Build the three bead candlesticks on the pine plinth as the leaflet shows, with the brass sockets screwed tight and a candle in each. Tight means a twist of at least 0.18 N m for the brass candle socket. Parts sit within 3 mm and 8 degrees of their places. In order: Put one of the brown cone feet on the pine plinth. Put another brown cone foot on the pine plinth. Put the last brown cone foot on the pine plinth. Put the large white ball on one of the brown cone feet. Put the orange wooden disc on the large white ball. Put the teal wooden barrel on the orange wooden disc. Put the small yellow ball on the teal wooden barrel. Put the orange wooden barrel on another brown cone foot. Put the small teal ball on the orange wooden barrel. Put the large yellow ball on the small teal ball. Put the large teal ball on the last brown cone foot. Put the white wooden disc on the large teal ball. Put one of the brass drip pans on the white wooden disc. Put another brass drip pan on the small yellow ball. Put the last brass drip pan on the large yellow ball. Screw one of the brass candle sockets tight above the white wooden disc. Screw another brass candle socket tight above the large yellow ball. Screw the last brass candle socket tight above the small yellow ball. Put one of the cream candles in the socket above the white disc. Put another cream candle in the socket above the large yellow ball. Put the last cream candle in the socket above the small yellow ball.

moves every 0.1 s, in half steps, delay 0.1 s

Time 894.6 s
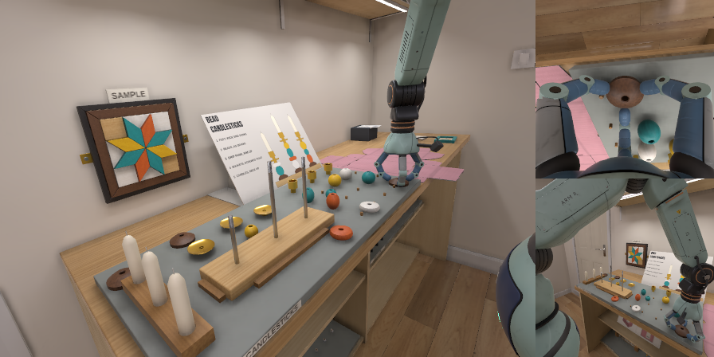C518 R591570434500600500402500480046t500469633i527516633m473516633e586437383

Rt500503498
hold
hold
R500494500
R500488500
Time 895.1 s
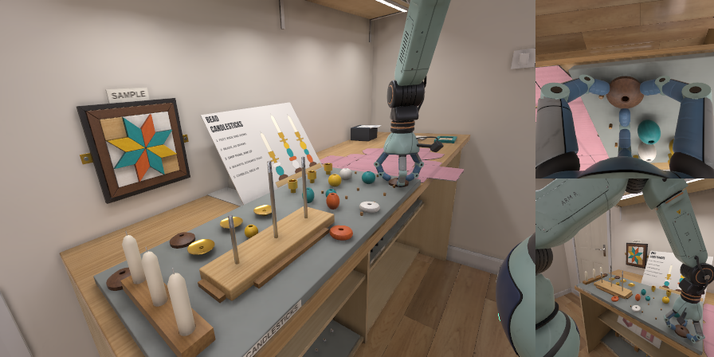C518 R591570434500600500402500480046t500469633i527516633m473516633e586437383

R500480500
R500476500
R500474500
R500474500
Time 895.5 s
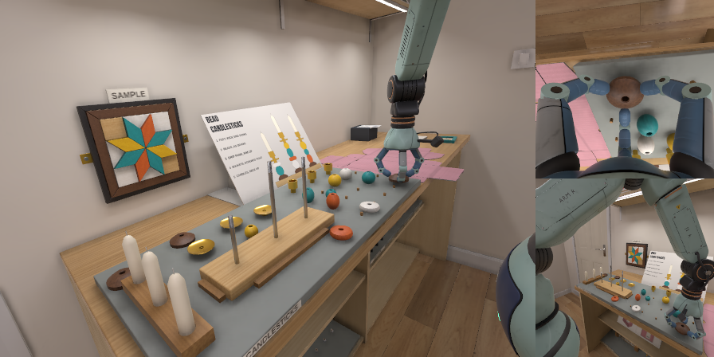C518 R591566435500600500402500480046t500469633i527516633m473516633e586435381

R500484500
hold
hold
R481490488
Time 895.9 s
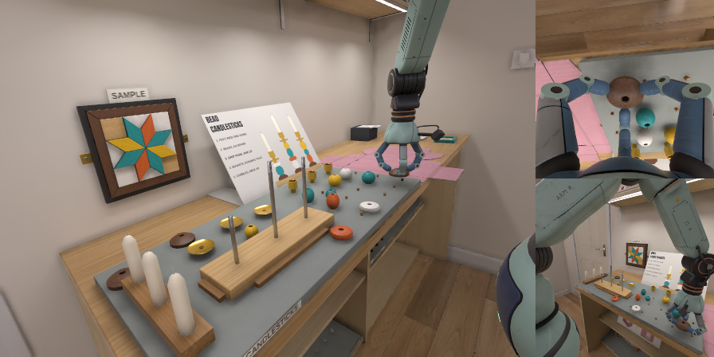C518 R590562434500600500402500480046t500469633i527516633m473516633e586433379

R459478472
R441468459
R429462451500498500500
R424460448500496500500i497497498
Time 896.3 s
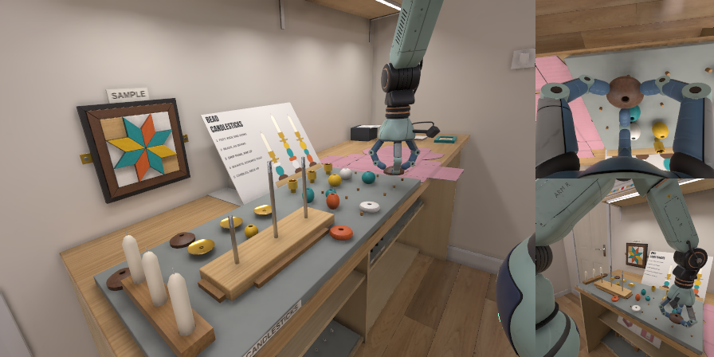C518 R583558429500600500402500480046t500469633i527516633m473516633e582428375

R422458447
R422458449498498500500
R422458447498496500500
R424460448498496500500
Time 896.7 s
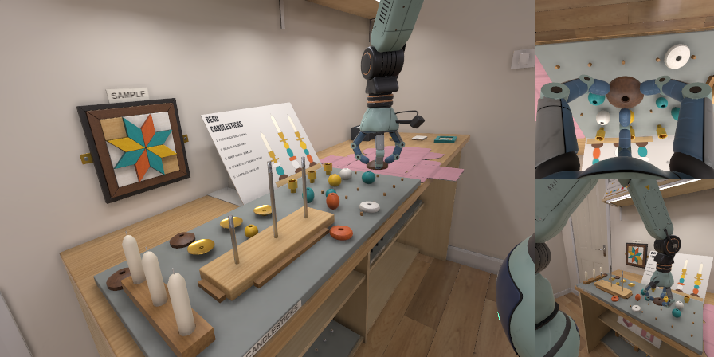C518 R566549417500600501403500478046t500469633i527516633m473516633e574419363

R422460447498496500500
R422460449
R422458449500496500500
R424460448
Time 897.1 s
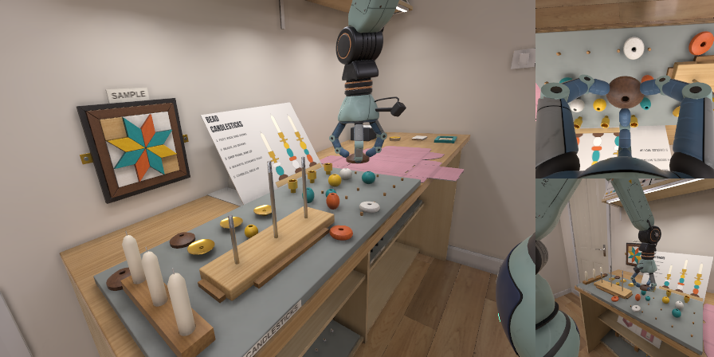C518 R549540406501600500403501475046t500469633i527516633m473516633e569413351

R422458447498498502500
R422460449498496502500
R420460449
R422462449498498500500
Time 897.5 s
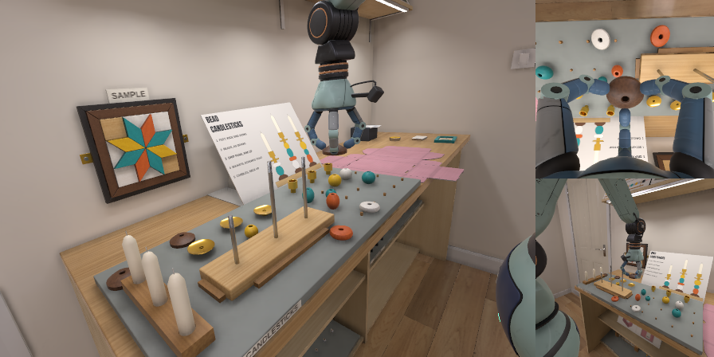C518 R532531394500600501404501473046t500469633i527516633m473516633e567409341

R427468452498498500500
R443486463
R465504477
R484508491
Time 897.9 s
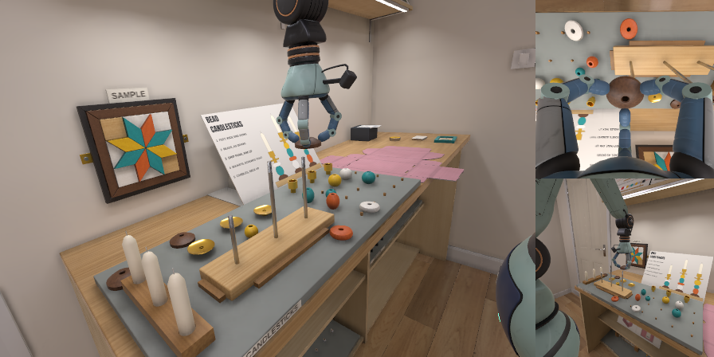C518 R517525383501600501404501472046t500469633i527516633m473516633e564407335

hold
R500500500
hold
R500502500
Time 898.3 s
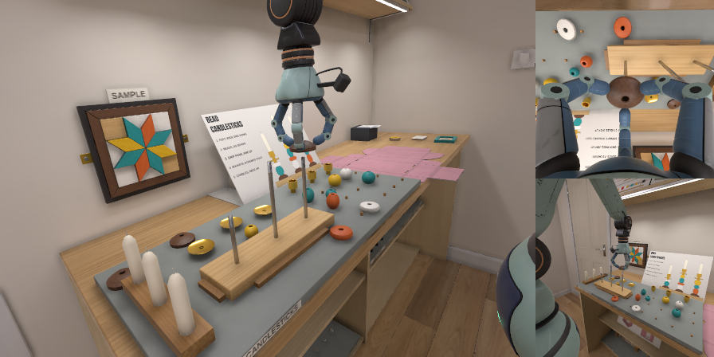C518 R515526382500600500404500472046t500469633i527516633m473516633e563408336

R500510500
R500520498
R500526498
R500528498
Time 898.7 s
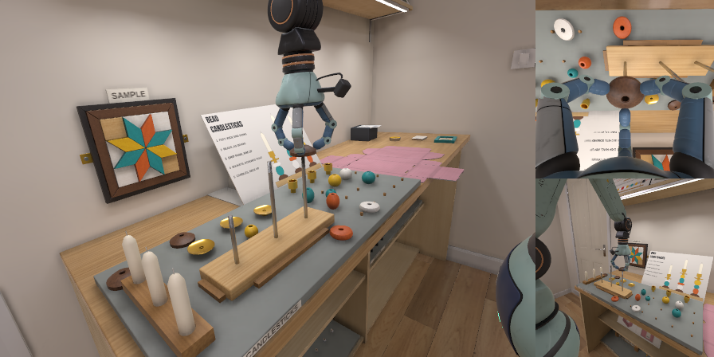C518 R515529382500600500404500472046t500469633i527516633m473516633e562408336

R500536500
R500550500
R500562500
R500566500t500502499i497497498m502498499
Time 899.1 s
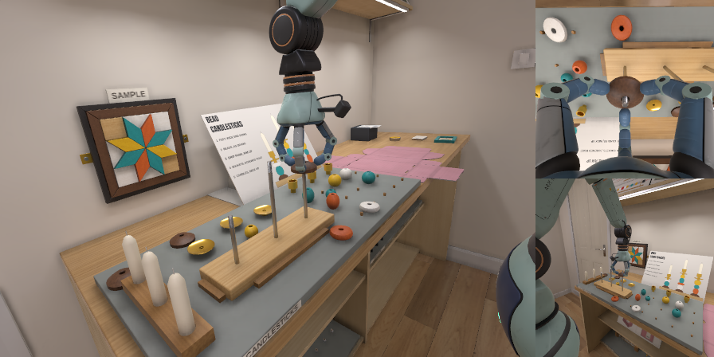C518 R515538382500600500404500472046t500469633i527516633m473516633e558411340

R500560500t500501500i499499500m501499500
R502548500t500499501i501501500m499501500
R502528500t500497504i503502503m497502503
Rt500493508i505503506m495503506
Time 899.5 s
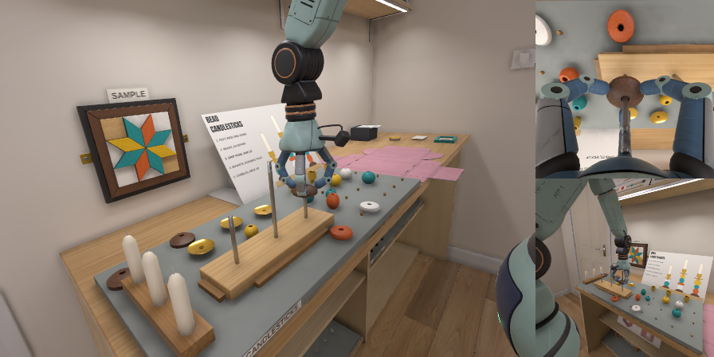C518 R515550382500600500404500472047t500468633i527516633m473516633e552417346

R500500500t500493508i507504509m493504509
Rt500493506
Rt500497502
Rt500497502
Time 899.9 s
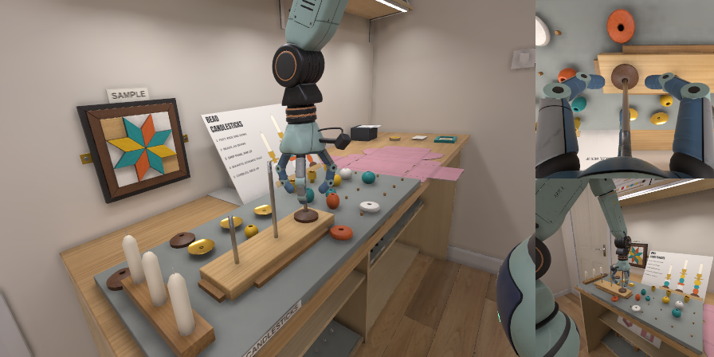C518 R515551382500600500404500472064t500460642i535520642m466520642e552417347

Rt500501499
R500494500t500502499
R500474500
R493458504t500503497i496497494m504497494
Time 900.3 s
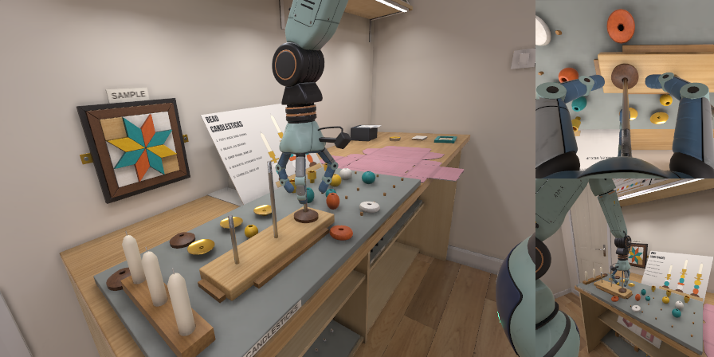C518 R515550382500600500404500472064t500461642i535520642m465520642e552417347

R468458515t500505493
R442470528t500504494i496498494m504498494
R424492538i498499496m502499496
R415510542
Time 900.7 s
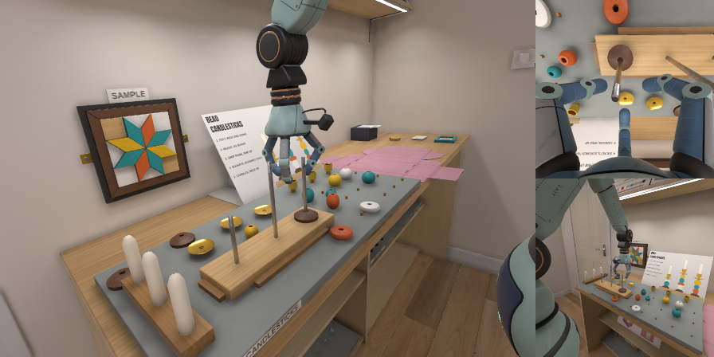C518 R506541386500600500404500472053t500466636i530517636m470517636e552416345

R410516539t500501499
R408518531t500500503i497498499m503498499
R406520517t500498503i499500500m500500501
R405520503t500500499
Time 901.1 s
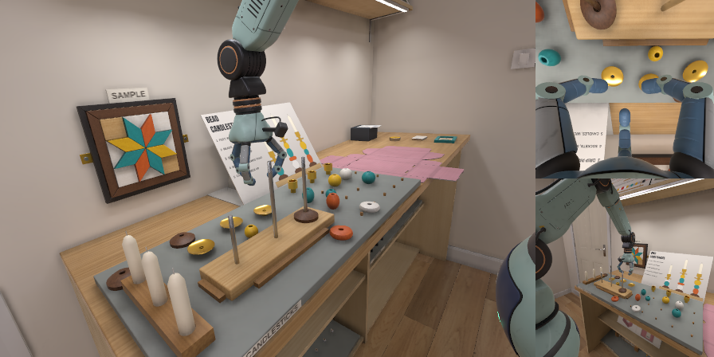C518 R486545393501600500404501472050t500466636i528516634m472516634e541427351

R405520487t500501497i501501500
R408520472m499500500
R412520457
R418520449
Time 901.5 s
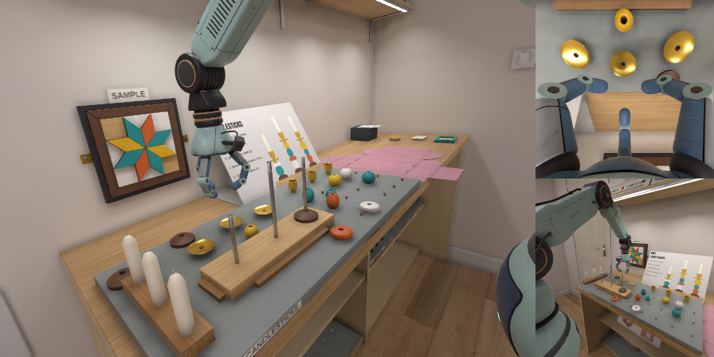C518 R465549389501600500404501472051t500466634i529517634m471517635e529439351

R422522447
R432526455
R448530464
R467526476
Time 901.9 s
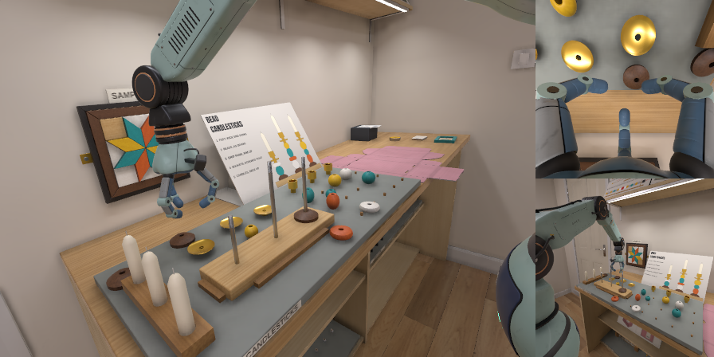C518 R449555378501600500404501472051t500466634i529517634m471516635e519449347

R486514491
hold
hold
hold
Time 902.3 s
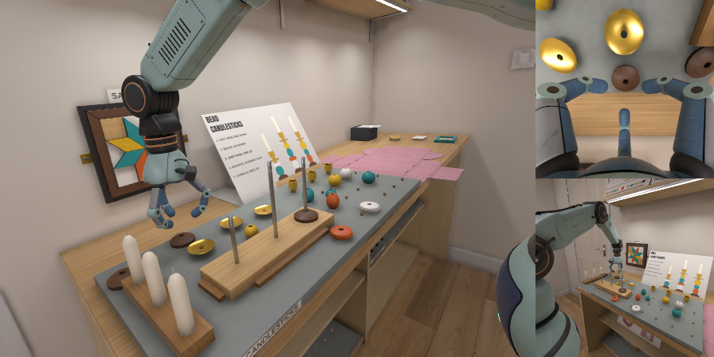C518 R447557376500600500404500472051t500466634i529517634m471516635e516453346

R498518500
R496538499500498500500
R498548498
R500544498
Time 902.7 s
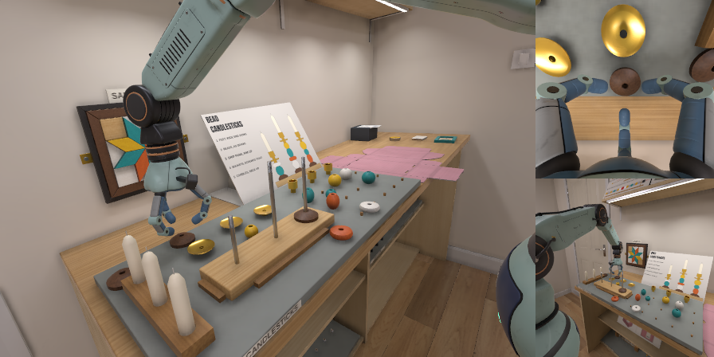C518 R446563376500600500404500471051t500466634i529517634m471516635e515455346

R500534500
R500522500
R500512500
hold
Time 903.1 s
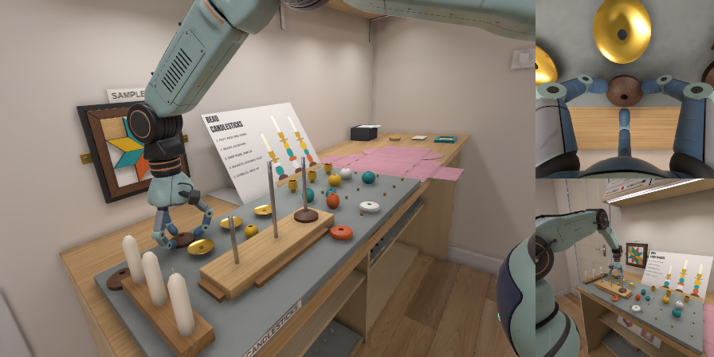C518 R446569376500600500404500471051t500466634i529517634m471516635e513460347

hold
Rt500504498i497498499m503499498
Rt500502500m503499499
Rt500503499m503499499
Rt500500501i498499499
Rt500502499i497498498m503498498
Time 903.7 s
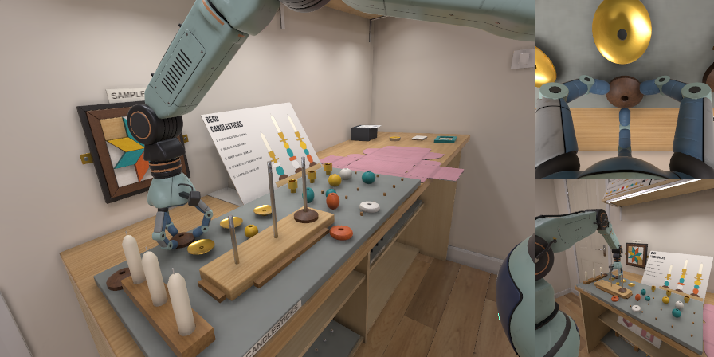C518 R446569376500600500404500471046t500469634i527516633m473516633e513460347

hold
Rt500503498i496498498m504498498
hold
Rt500503498
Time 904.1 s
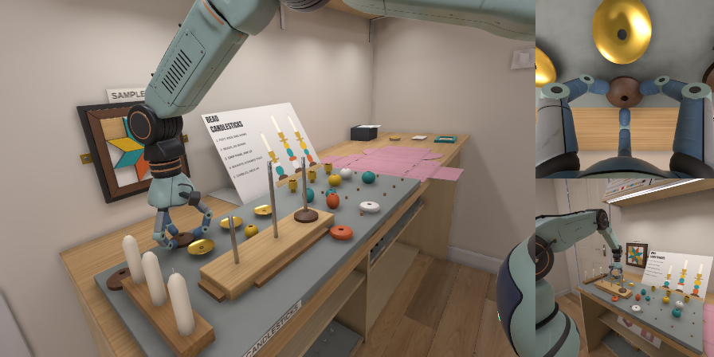C518 R446569376500600500404500471046t500468634i527516633m473515633e513460347

R500494500
R500488500
R502480500
R502476500
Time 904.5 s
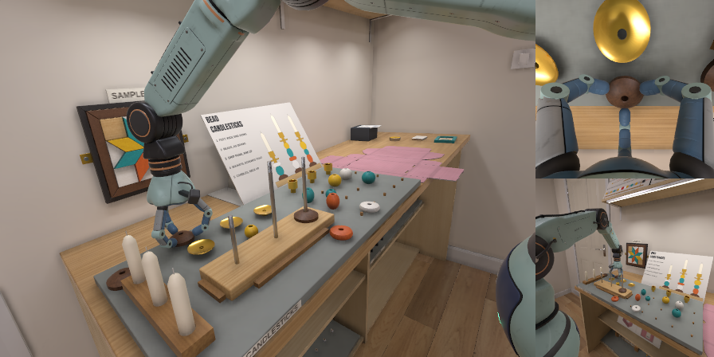C518 R446568376500600500404500471046t500468633i526516633m473516633e514459347

R500472500
R498474500
R500484500
hold
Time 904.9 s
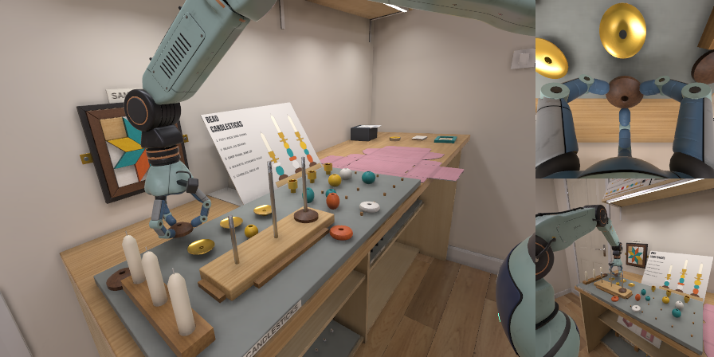C518 R446563376500600500404500471046t500468633i526516633m473516633e515456346

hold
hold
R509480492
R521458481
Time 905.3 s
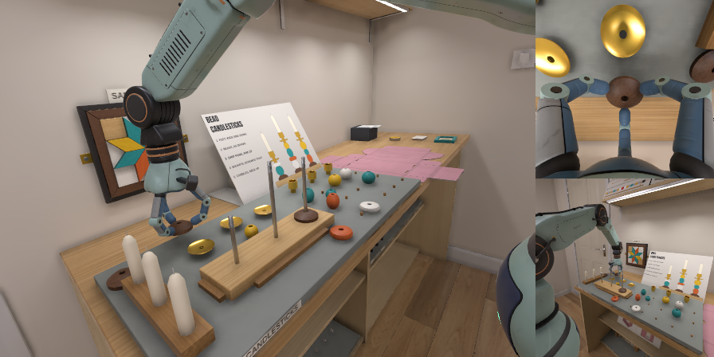C518 R446562376500600500404500471046t500468633i526516633m473516633e515455346

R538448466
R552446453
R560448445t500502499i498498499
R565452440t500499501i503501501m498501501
